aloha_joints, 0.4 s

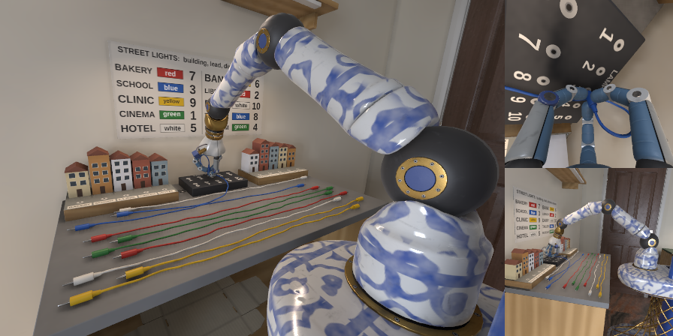R joints -6 49 -9 70 6 39 -3, 729 5 46, 37 -4 -93, 93 2 37, 8, tips 0 -11 142, 12 5 132, -12 4 132. Torso joints 493. Base. Camera -45 341 279, 80 -55 -25, -56 -83 4
[-0.112, 0.860, -0.151, 1.228, 0.099, 0.687, -0.045, 0.06, 0.000, -0.011, 0.142, 0.012, 0.005, 0.132, -0.012, 0.004, 0.132, 0.493, 0.000, 0.000, 0.000]

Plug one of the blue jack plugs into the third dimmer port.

[-0.106, 0.877, -0.149, 1.177, 0.099, 0.752, -0.046, 0.09, 0.000, -0.014, 0.141, 0.014, 0.006, 0.132, -0.015, 0.006, 0.132, 0.493, 0.000, 0.000, 0.000]
